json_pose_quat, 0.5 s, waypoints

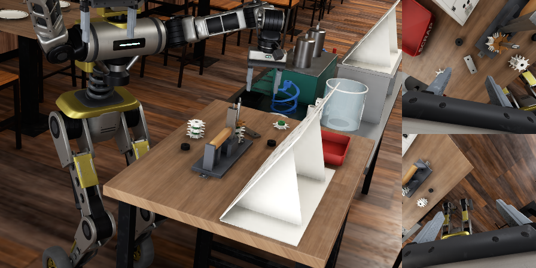R 445 -260 365, 0 0 -100, 0 -100 0, 110. L 488 248 169, 0 0 -100, -60 -80 0, 72. Base. Camera 1618 -905 741, -70 58 -42, 60 80 10
{"right": {"position": [0.445, -0.260, 0.365], "rotation": [0.000, -1.000, 0.000, 0.000], "gripper": 0.110}, "left": {"position": [0.488, 0.248, 0.169], "rotation": [0.000, 0.948, -0.319, 0.000], "gripper": 0.072}, "base": [0.000, 0.000, 0.000]}

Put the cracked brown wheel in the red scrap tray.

{"left": {"position": [0.505, 0.151, 0.206], "rotation": [0.001, 0.948, -0.319, 0.001]}}
